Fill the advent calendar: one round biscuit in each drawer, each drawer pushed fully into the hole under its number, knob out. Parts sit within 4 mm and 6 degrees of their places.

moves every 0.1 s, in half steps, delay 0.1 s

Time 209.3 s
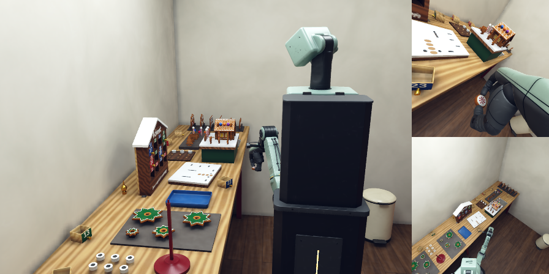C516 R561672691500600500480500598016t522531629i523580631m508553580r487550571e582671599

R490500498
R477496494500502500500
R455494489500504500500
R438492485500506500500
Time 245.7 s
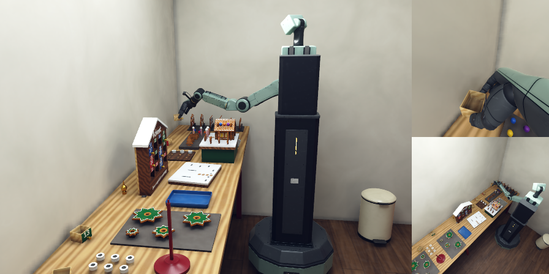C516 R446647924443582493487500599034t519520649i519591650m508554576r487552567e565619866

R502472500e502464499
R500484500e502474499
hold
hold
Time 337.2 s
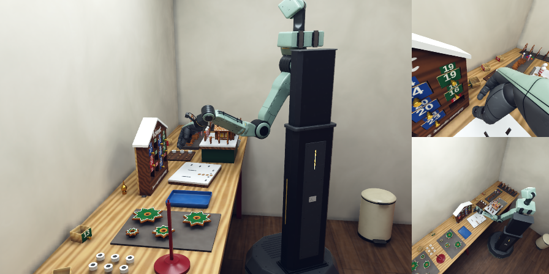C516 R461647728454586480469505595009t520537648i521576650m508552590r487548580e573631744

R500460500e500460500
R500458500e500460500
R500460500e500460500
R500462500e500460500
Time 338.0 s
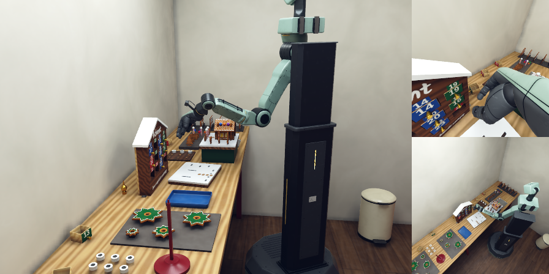C516 R461633728454586480469505595009t520537648i521576650m508552590r487548580e574614744

hold
hold
R494502507500496500500
R490510514500492498500
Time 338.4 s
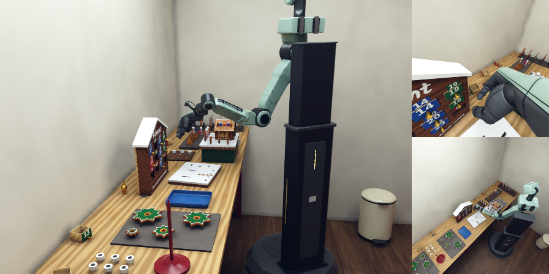C516 R461633728454586480468505595009t520537648i521576650m508552590r487548580e574614744

R481520526503486497500
R470530538503478497500
R462538546503472495500
R458542554505468495500
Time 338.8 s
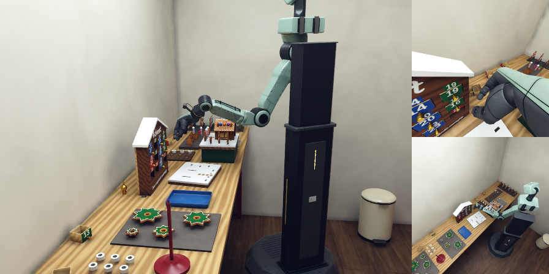C516 R456638734459588476456504590009t520537648i521576650m508552590r487548580e574615748

R455542557505466495500
R455544557507466496500
R455544557507466498500
R456544555507466498500
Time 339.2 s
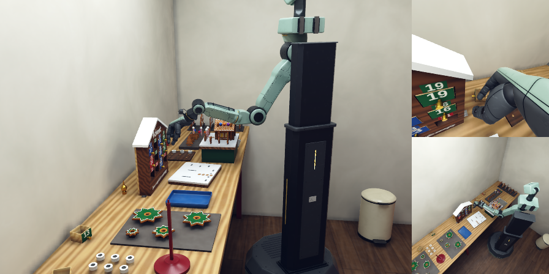C516 R446649746471591471434503575009t520537648i521576650m508552590r487548580e570614756

R454540555507468498500
R456540555507468498500
R459538550506470499500
R467536541506476501500
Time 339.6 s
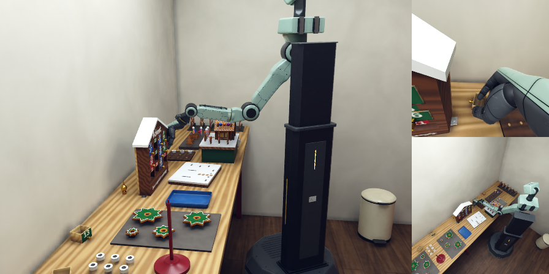C516 R437658758481593469418502557009t520537648i521576650m508552590r487548580e562610763

R479534526504484501500
R490532514502492500500
R497528505
R500524500
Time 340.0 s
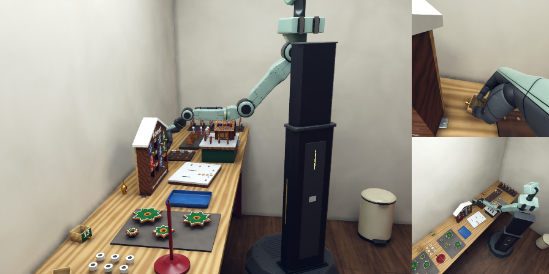C516 R433666763484594470412501547009t520537648i521576650m508552590r487548580e556605767

R500512500
hold
hold
hold
R500506500
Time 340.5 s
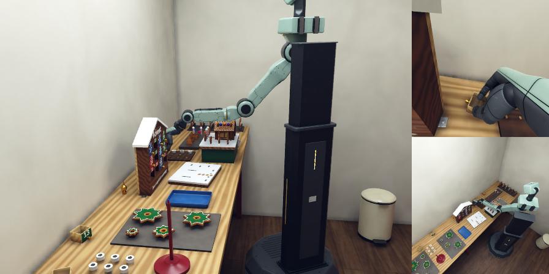C516 R433668763484594470412500548009t520537648i521576650m508552590r487548580e556605767

R500514500500498500500
R502526500
R501534502
R501540502
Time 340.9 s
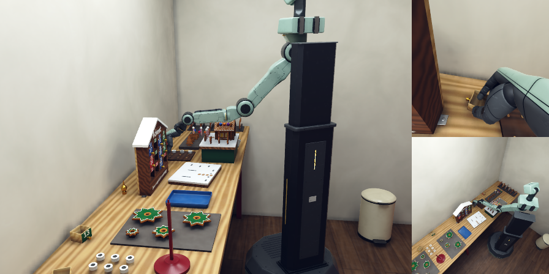C516 R433673763484594470412500547009t520537648i521576650m508552590r487548580e555604768

R502538500
R502530500
R500516500
R500506500
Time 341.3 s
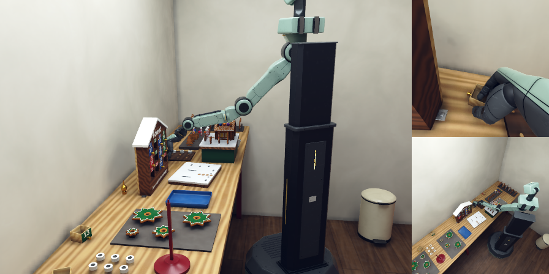C516 R433680763484594470412500547009t520537648i521576650m508552590r487548580e553602768

hold
hold
Rt500501501i500497500
Rt500504501i501494500
Rt500505500i501494500
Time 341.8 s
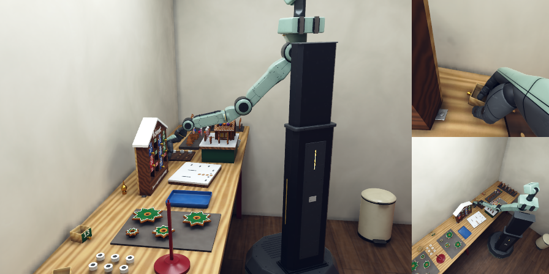C516 R433681763484594470412500547008t520537649i521575651m508552590r487548580e553602768

Rt500506500i501494500
Rt499506500i500494500
Rt500505500i500494500
Rt500506500i501494500
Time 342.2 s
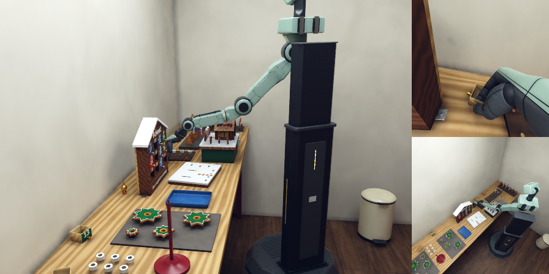C516 R433681763484594470412500547000t519544649i522567651m508552590r487548580e553602768

hold
Rt500506498i501492497m500500499r500500499
Rt501512495i501488495m500499496r500500496
Rt502517493i502486494
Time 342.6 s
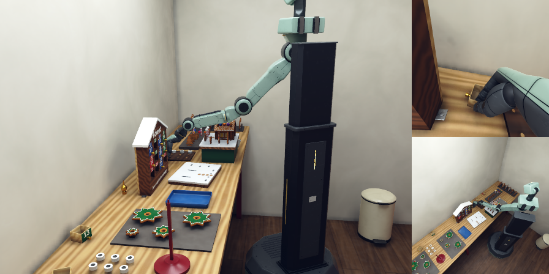C516 R433681763484594470412500547000t519545650i522562650m508552589r487548579e553602768

Rt503519493i502489495m500500496r500500496
Rt503518494i502490496m500500496r500500497
Rm500500496r500500497
Rm500500496r500500497
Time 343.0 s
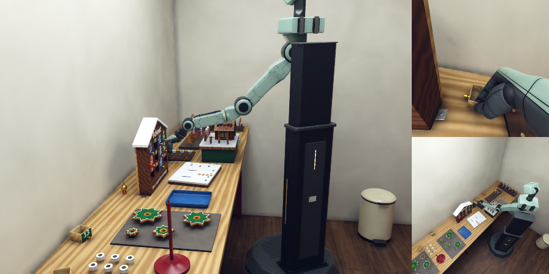C516 R433681763484594470412500547000t519544649i523560650m508552583r487549574e553602768

R500498500m500500496r500501497
R500488500
R500476500i501491496m500500497r500501497
R500460500
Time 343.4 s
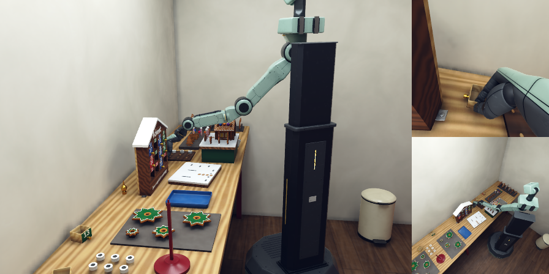C516 R433679763484594470412500547000t519544649i523560650m508552579r487549571e553602768

R504450499502498500500i501491496m500501498r500501498
R514454493502494500500
R528462486500490500500t504518494i502491496m500502498r500502499
R551470476498482500500
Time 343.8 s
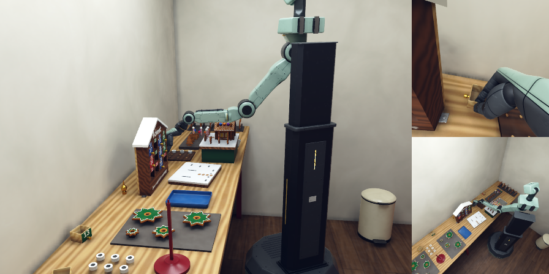C516 R435669762485594470410499544000t519544649i523560650m508553577r487551568e557606767

R568472465498476500500
R578478459500472500500
R579482454500466500500
R576488451498464500500
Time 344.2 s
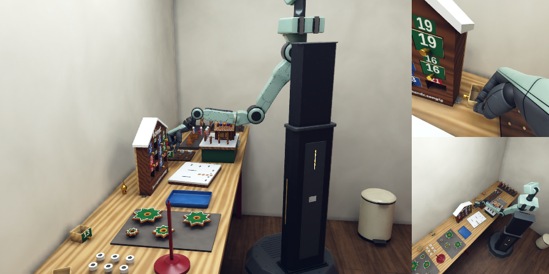C516 R451663754490594468404499527000t519544649i523560650m508554575r487552568e571615767

R570492451498462500500
R566496450499462498500
R561498451499462498500
R557500452498462500500
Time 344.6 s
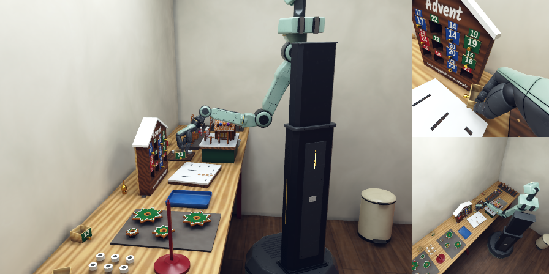C516 R467661743499594467400499499000t519544649i523560650m508554575r487552568e582621766

R555500454498464500500
R555500454499464498500
R553500453499462498500
R553502453498462500500t505519493i501492496
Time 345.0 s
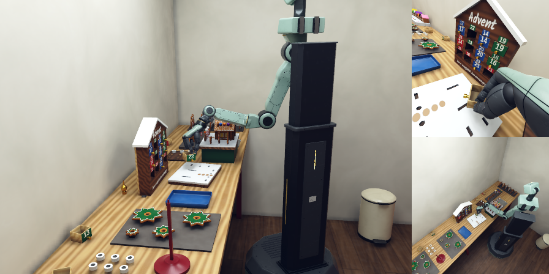C516 R479661733509594468404499471000t519544649i523560650m508554575r487552568e587623765

R551502453498464500500
R549500452499464498500
R549500452499462498500
R546500454499462498500
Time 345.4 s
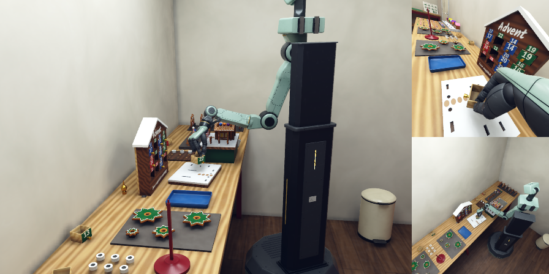C516 R491661723518594471416499446000t520545649i523560650m508554575r487552568e589623764

R546500454499464498500
R544500453498464500500
R544500453498464500500
R542500455499464498500
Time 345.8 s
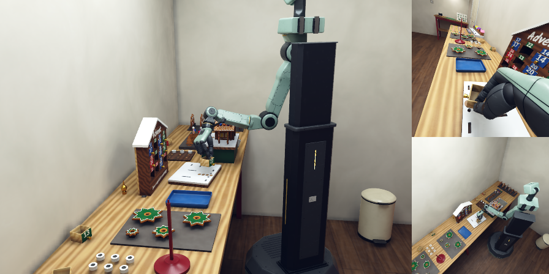C516 R502661713525594477434499425000t520545649i523560650m508554575r487552568e588623762

R540500454499464498500
R538502456498464500500
R538500456498464500500
R536500455500464498500
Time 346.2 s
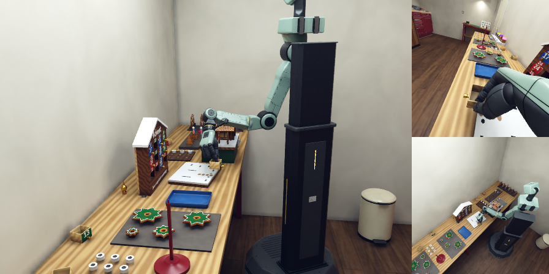C516 R511662703531594484458499409000t520545649i523560650m508554575r487552568e586622759

R531500456500464498500
R525502457498464500500
R520504460498466500500
R509504463500468500500
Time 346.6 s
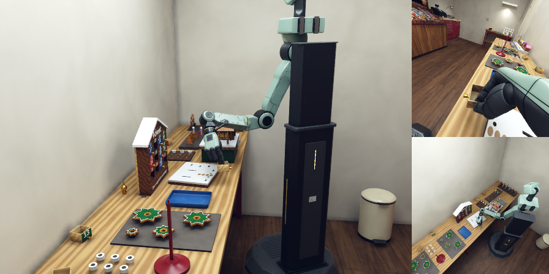C516 R518662693534594494485499401000t520545649i523560650m508554575r487552568e581619754

R500506467500468500500
R496510474498476500500
R496516484499484498500
R498522493500492500500
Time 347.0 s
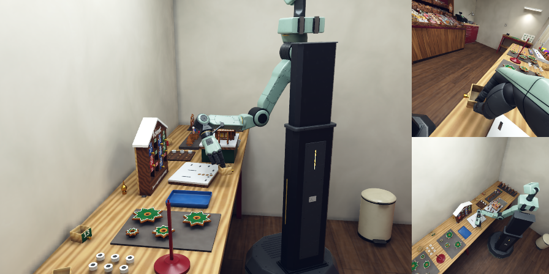C516 R518664687536593501506498400000t520545649i523560650m508554575r487552568e572614747

R499522498t506519493i501493496
R502516500
hold
Rt505515495i502487495
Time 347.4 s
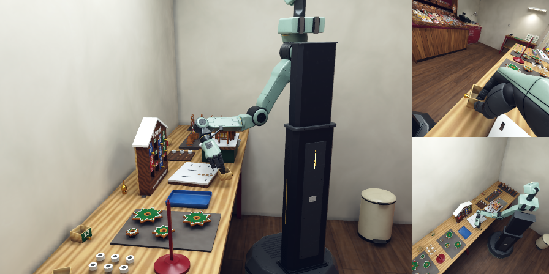C516 R518668686536593502509499400000t521549647i522565650m508554575r487552568e570613746

hold
hold
R502504500500498502500t503513495i502484494
R502510499499494504500
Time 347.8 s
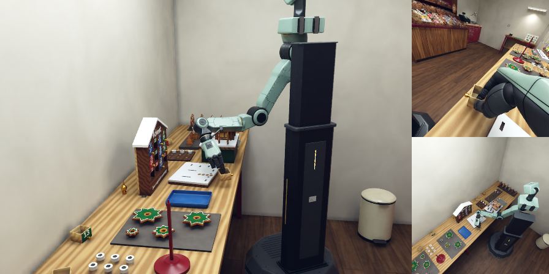C516 R518668686535594502509498400000t522550648i522566651m508554575r487552568e571613746

R505522497497488505500
R505534497496486509500
R504540499498488508500
R502538500499492504500
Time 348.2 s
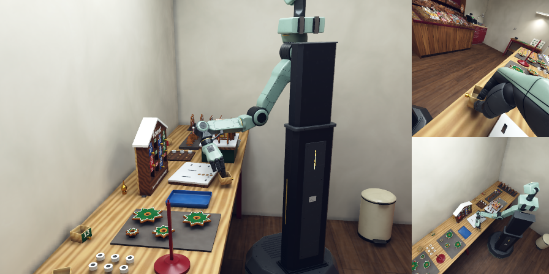C516 R519675686530595503517497402000t522549648i522566651m508554575r487552568e571613745

R500530500
R500520500t502511496i502486495
R500508500t501505498i501494498
R500502500t500501500i500501500
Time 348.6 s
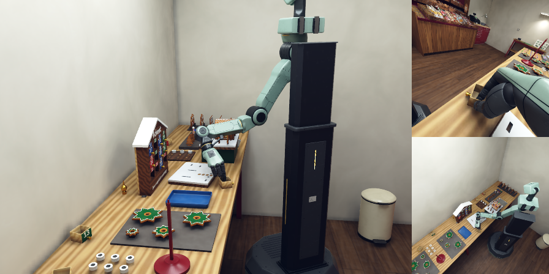C516 R519681686529596503520497402000t521549648i522565650m508554575r487552568e569612745

Rt501500500
Ri500501500
Rt501499500i500501500
Rt500498500i500502500
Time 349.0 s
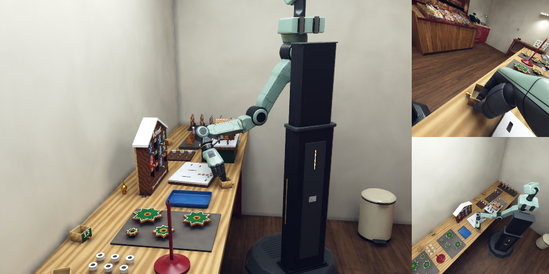C516 R519681686529596503520497402000t522547648i522568651m508554575r487552568e570612745

Rt499493499i499507499m500500502r500499502
Rt499490500i499509499m500499506r500498506
Rt498492501i499507500m500496507r500499506
Rm500499505r500499507
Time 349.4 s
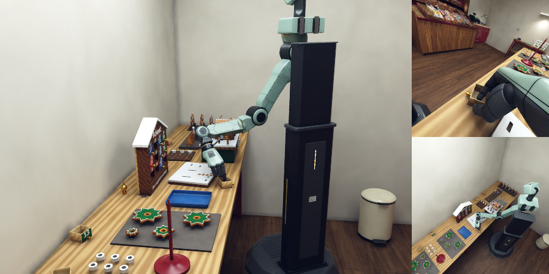C516 R519681686529596503520497402005t521540648i521575650m508553579r487550572e570612745

Rr500499506
R500498500t500499500m500500503r500498505
R500484500t500499500m500500503
R500466500
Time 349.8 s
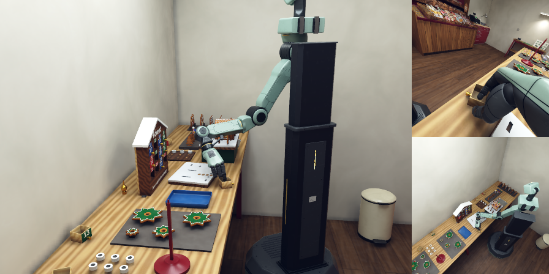C516 R519680686529596503520497402009t520537649i521577650m508552584r487549579e570612745

R500456500m500500503
R502456500m500500503
R502472500
Rm500501502
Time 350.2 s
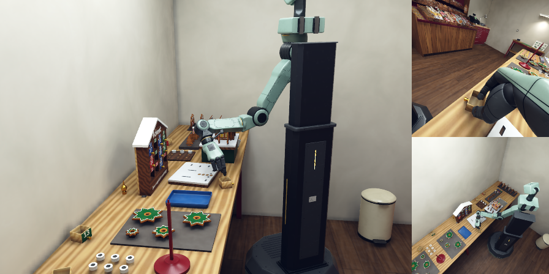C516 R519671686528596503520497402009t520536649i521577650m508552588r487548579e571613745

hold
hold
hold
Rt499497501i499504501
Rt499484503i498519503
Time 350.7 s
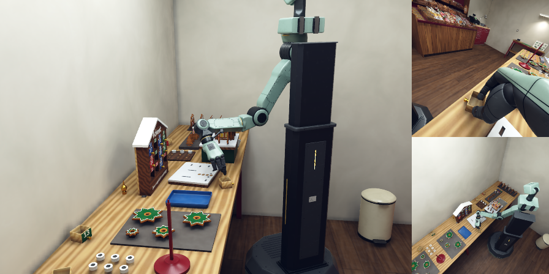C516 R519671686529596503520497402010t520536649i521577650m508553589r487548579e571613745

Rt500469502i499532501
Rt501463500i499540497
Rt501466496i501529496
Ri500516496
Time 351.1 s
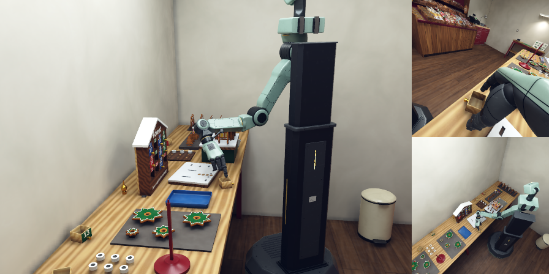C516 R519671686529596503520497402063t520502651i519616651m508553589r487548579e571613745

hold
Ri500503499
hold
R500498500t500501500i500499500
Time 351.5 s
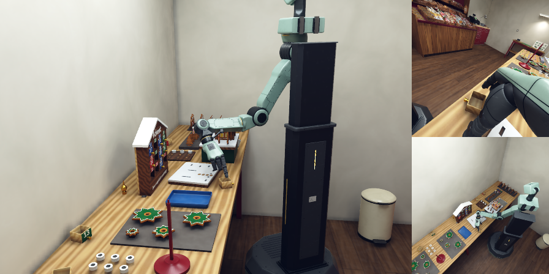C516 R519671686529596503520497402081t520487648i519622649m508553589r487548579e571613745

R494490507500502500500t500504501i500495501
R486478515500506500500t500507501i500492500
R477466525500508500500t500509501i500493499
R472460532500510500500t500510500
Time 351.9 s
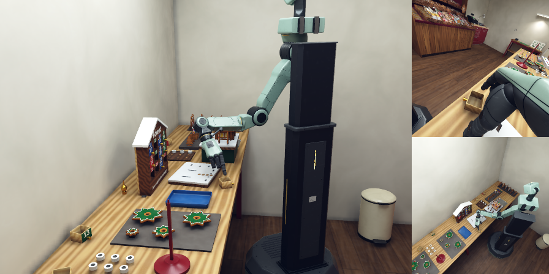C516 R517667688529596502517497401071t520493649i520613651m508553589r487548579e571613746

R463450540500514500500t500511500i500494499
R457440551500518500500t500511500i500493500
R453436558500522500500t500510499i500490496
R454436563502524500500t500510494i500489490
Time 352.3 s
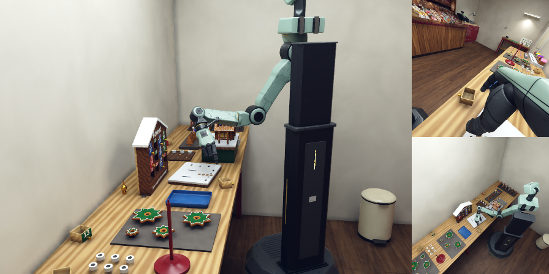C516 R508655698529596498505497400053t520506649i520605650m508553589r487548579e568612751

R453438567502524500500t500511486i501490485
R454442571500524500500t501510483i502491485
R457446576500528500500t501505490i501497492
R458450578502530500500t501504493i501497496
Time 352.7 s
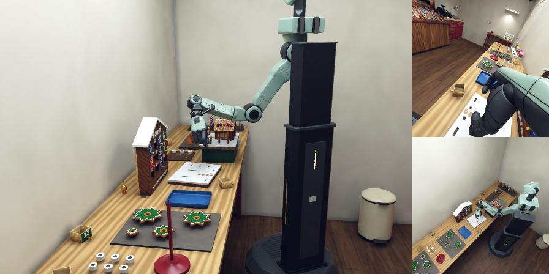C516 R497642713527596493485497401032t521521634i521590633m508553589r487548579e564611758

R461456583502532500500t501505496i500501501
R463460586502532500500t501508496i500497501m500500499r500500498
R468468587502534500500t500500499i500499499m500500501r500500501
R472476590502534500500t500497502i500500499r500500501
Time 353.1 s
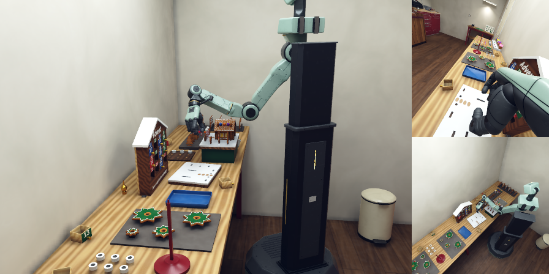C516 R488632732524596487461497408025t522527628i522588632m508553589r487548579e562610766

R476486589500534500500t500501499i501497497m500500499r500500499
R481492586500536500500t500500499i500500499m499500500r500501500
R485498585502536500500t500500499
R487498585502534500500m500500501r500500501
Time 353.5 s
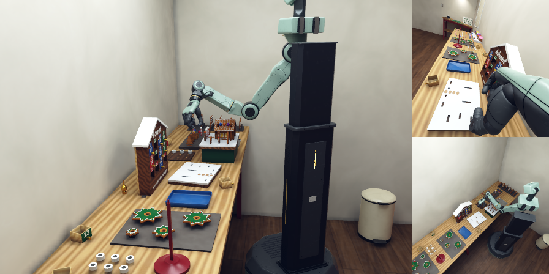C516 R483629752520596480437497423025t522526628i522587630m508553589r487549579e564611775

R489500586502534500500
R491500586502536500500
R494500585502536500500
R494500583502534500500
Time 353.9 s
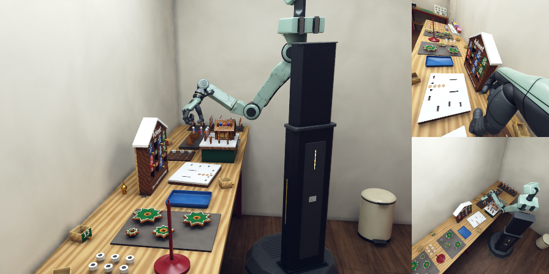C516 R481629771514596476418498443027t522525629i522588630m508553590r487548580e568612782

R496500573502530499500
R498500559502524499500
R498500543502518500500
R499502531502514500500
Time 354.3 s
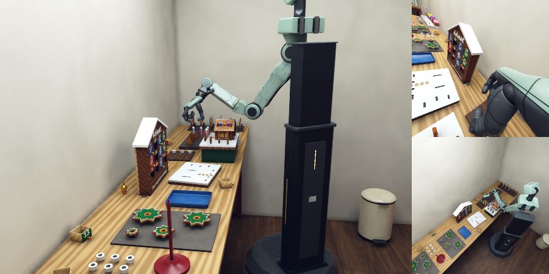C516 R479629786509596475407498462027t522525629i522588630m508553590r487548580e572613786

R500500518502508500500
hold
hold
R500500498500500500500
R500500500
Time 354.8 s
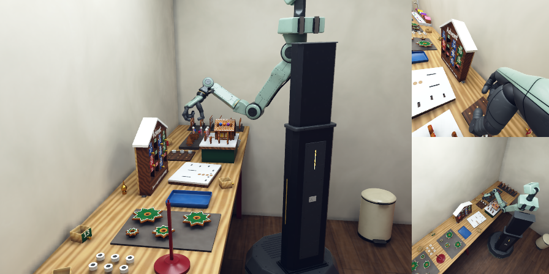C516 R479629789507597475406498467027t522525629i522588630m508553590r487548580e573614787

R500500510500504500500
R501500523500510500500
R502500535500516500500
R501500548500520500500
R503500565500526500500
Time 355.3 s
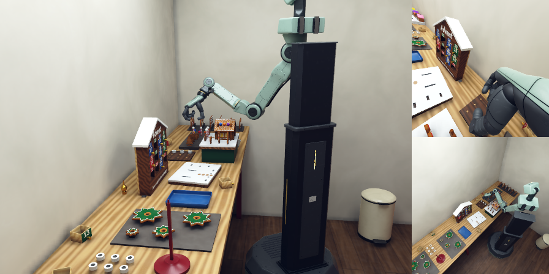C516 R479629794505596474403499474027t522525629i522588630m508553590r487548580e574614788

R504500577502532500500
R505500581502536499500
R507498582502536499500
R509500582502536500500
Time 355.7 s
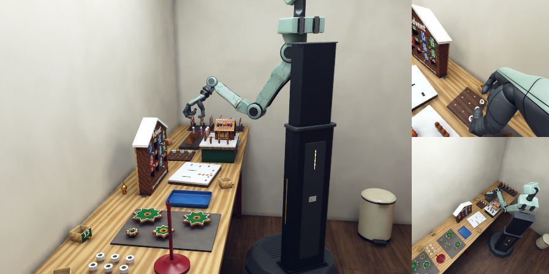C516 R480629810500597474400499497027t522525629i522588630m508553590r487548580e576614792

R509502582502536500500
R511506581502536500500
R513510579502536500500
R518518579500536498500
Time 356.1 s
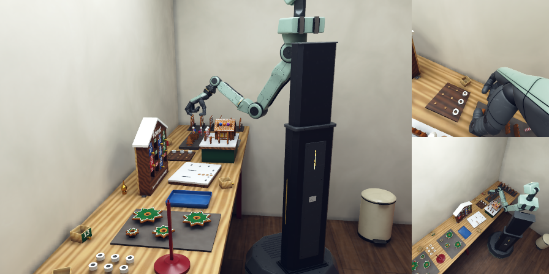C516 R481629829493597476403499525027t522525629i522588630m508553590r487548580e579614796

R522524579500536498500
R528534579502536499500
R533544576502536499500
R539556569502534500500
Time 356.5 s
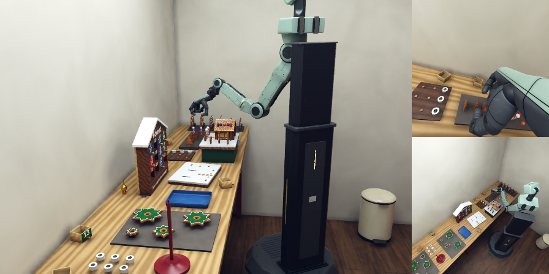C516 R486635847487597478414500551027t522525629i522588630m508553590r487548580e582615798

R542564562502530500500
R547576551502526499500
R550580541502522499500
R551584535502520499500
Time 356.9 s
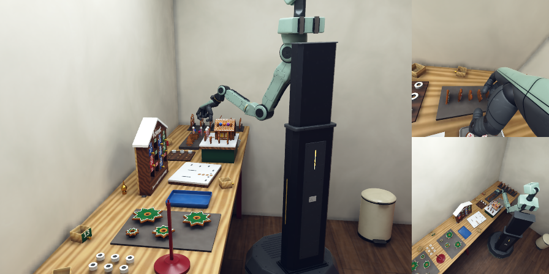C516 R495649861483597482428500570027t522525629i522588630m508553590r487548580e589618797

R550584533500520500500
R546578532502518500500
R539572526502514499500
R525558516500510498500
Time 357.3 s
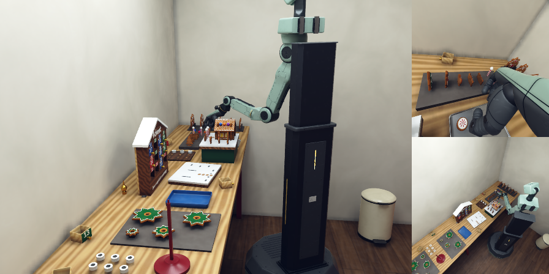C516 R506667869481597485439500580027t522525629i522588630m508553590r487548580e596622794

R515546508500506500500
R505536503
R502528500
R500514500
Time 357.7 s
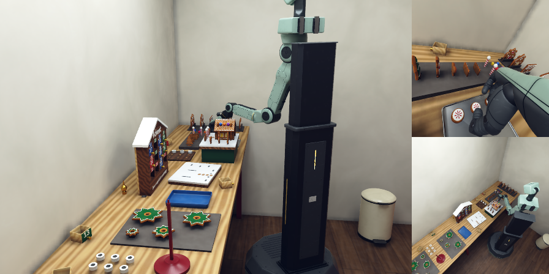C516 R510678872480597486443500582027t522525629i522588630m508553590r487548580e598622793

R500506500
hold
hold
hold
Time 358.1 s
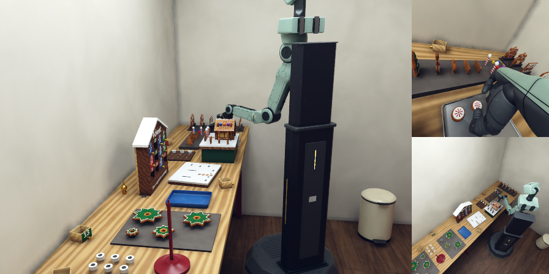C516 R510680872480597486443500582027t522525629i522588630m508553590r487548580e598622793

hold
hold
R498500500
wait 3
R500504500
R500512500
